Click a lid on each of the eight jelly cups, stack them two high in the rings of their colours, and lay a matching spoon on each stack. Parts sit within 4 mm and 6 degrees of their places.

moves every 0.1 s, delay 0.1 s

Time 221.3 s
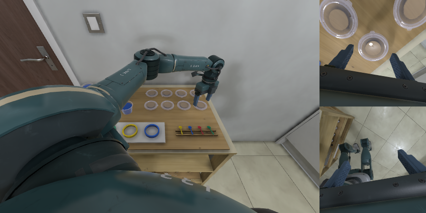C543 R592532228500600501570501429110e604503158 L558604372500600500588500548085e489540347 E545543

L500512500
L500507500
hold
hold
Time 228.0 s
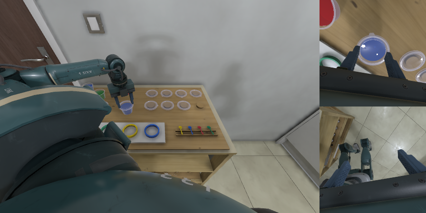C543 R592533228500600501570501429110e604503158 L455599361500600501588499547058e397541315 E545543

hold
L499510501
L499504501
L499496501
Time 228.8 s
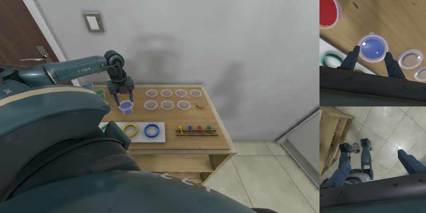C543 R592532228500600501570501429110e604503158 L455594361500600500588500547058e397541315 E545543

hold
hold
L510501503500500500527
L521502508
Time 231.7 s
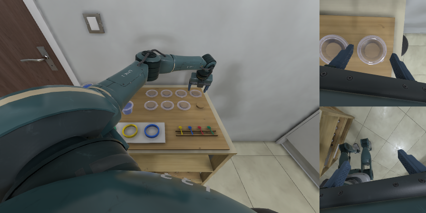C543 R592533228500600501570501429110e604503157 L558602401507594534598500480085e489541347 E545543

L500516502
L500512501
L500506500
L500502500
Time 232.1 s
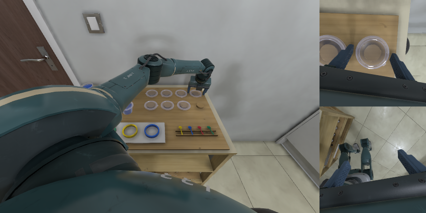C543 R592533228500600501570501429110e604503157 L558607401507594534598500480085e490544346 E545543

hold
hold
L500500500500500500497
hold
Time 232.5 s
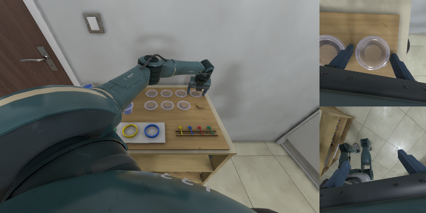C543 R592533228500600501570501429110e604503157 L558608401507594534598500480082e490544346 E545543

L500500500500500500497
hold
L500499499500500500497
hold
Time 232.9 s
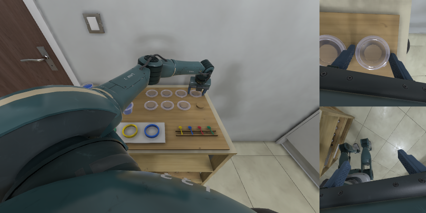C543 R592533228500600501570501429110e604503157 L558608401507594534598500480076e490544346 E545543

L500500500500500500497
hold
L500499500
L497490500
L492480501500499500500
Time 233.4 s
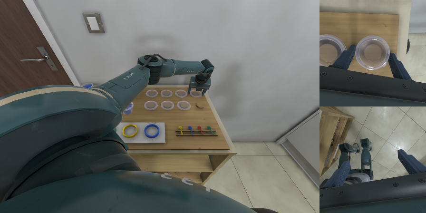C543 R592533228500600501570501429110e603503157 L558606401507594534598500480076e489543346 E545543

L476478502500498500500
L459481503500497500500e455483512
L445488504500494500500
L440493503500492500500
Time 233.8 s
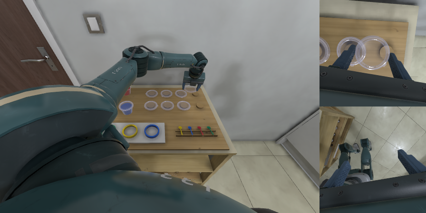C543 R592534228500600501571500429110e604503157 L542599402505594535599500485076e472537351 E545543

L437497503499491500500
L437496503499491500500
L437497503500490500500
L437497503500489501500
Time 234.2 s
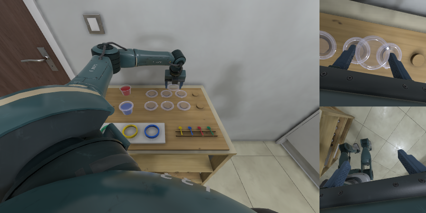C543 R592534228500600501570501429110e604503157 L514598403501594535600499499076e448536350 E545543

L437497503500489501500
L437497503500489500500
L437497503500488500500
L437496503500488501500
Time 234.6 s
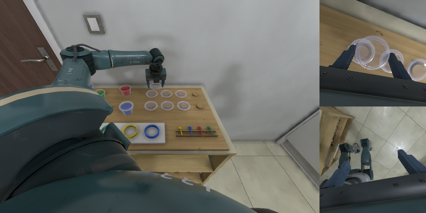C543 R592534228500600501570501429110e604503157 L486597404495594534599499516076e428537343 E545543

L437496503500488501500
L438497503500489500500
L437497502500488500500
L437497502500488501500e474507478
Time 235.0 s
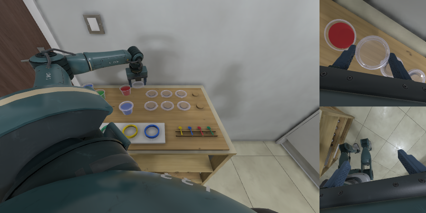C543 R592534228500600501570501429110e604503157 L458595405489594532594499534076e413538333 E545543

L437496503500488501500e477507479
L437496503500489500500e481506479
L437496502500489500500e483504480
L437497501500489501500e486505483
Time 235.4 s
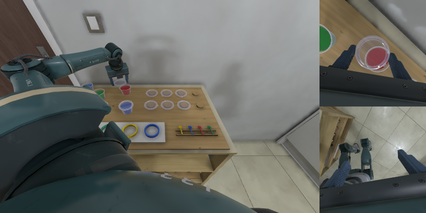C543 R592532228500600501570501429110e603503158 L431593406484594530587499549076e404540324 E545543

L438497502500489501500e489504486
L438498502500490500500e491503488
L437497502500491500500e494503492
L438497502500491501500
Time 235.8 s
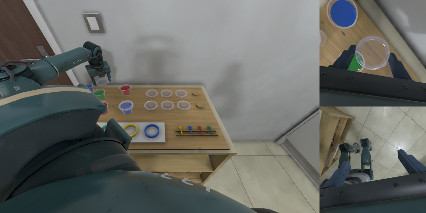C543 R592533228500600501570501429110e604503157 L403592407479594526578500562076e400542319 E545543

L444498502500492501500
L452499502500494501500
L466503501
L479506501
